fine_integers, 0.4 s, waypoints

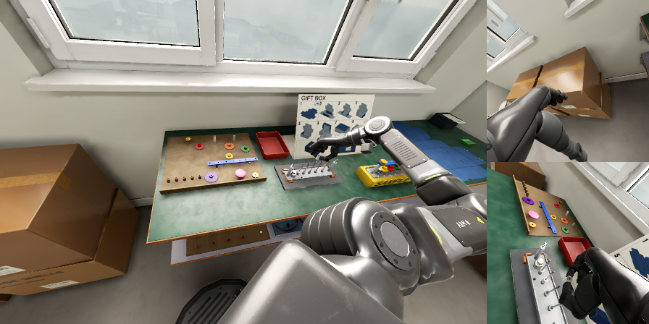R 201 -647 107, 7 7 -99, 98 20 9, 1, tips 17 34 106, 19 56 108, 7 45 63, -10 42 56, -22 42 51. L 450 241 248, 0 0 -100, -100 0 0, 96, tips 15 12 123, 21 -106 124, 4 -106 125, -13 -107 122, -28 -104 102. Base. Head -46 41. Camera 120 -62 559, 42 -54 -73, -71 -70 10
20082,-64718,10729,19696,24302,1625,95,1744,3436,10602,1858,5596,10776,667,4465,6306,-999,4240,5577,-2195,4201,5066,45005,24104,24849,-22212,22210,13,9600,1504,1199,12308,2110,-10566,12423,397,-10620,12530,-1255,-10691,12154,-2815,-10438,10221,0,0,0,-7977,7213

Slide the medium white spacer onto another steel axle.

19766,-64733,9984,19697,24296,1633,0,1803,3934,10420,1910,5053,10494,668,4468,6298,-1048,4191,5638,-2162,4200,5055,44986,24108,24854,-22220,22218,14,9600,1504,1199,12309,2110,-10566,12423,397,-10620,12530,-1255,-10691,12154,-2815,-10438,10221,-1,0,-2,-7970,7207
